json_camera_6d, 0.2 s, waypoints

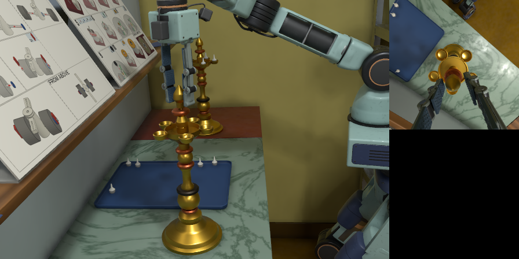R -34 -79 914, 7 94 35, 73 19 -66, 45. Base. Camera 630, -7 -93 -36
{"arm": {"position": [-0.034, -0.079, 0.914], "rotation": [0.685, -0.295, 0.666, 0.726, 0.194, -0.660], "gripper": 0.045}, "base": [0.000, 0.000, 0.000]}

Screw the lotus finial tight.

{"arm": {"position": [-0.035, -0.079, 0.914], "rotation": [0.685, -0.295, 0.666, 0.725, 0.194, -0.660], "gripper": 0.005}, "base": [0.000, 0.000, 0.000]}
